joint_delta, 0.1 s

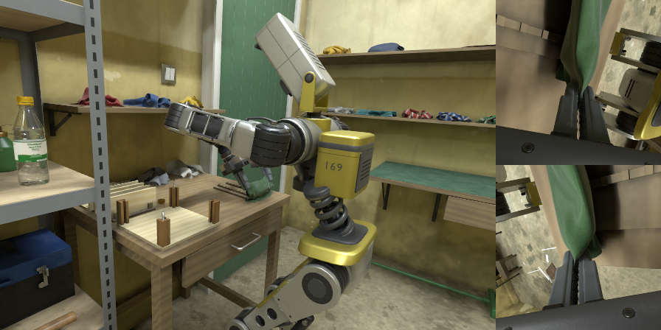R joints 100 55 -112 108 -59 91 -39, 311 -226 862, -53 12 -84, 84 -2 -54, 4. L joints 98 6 -110 87 -45 74 -18, 310 -54 863, -54 -12 -83, -84 -3 55, 5. Torso joints 332. Base. Camera -298 791 1182, 57 -79 -22, -80 -59 6

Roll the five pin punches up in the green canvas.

R496518496534480481511496 L502503493533484471519502 B500500500
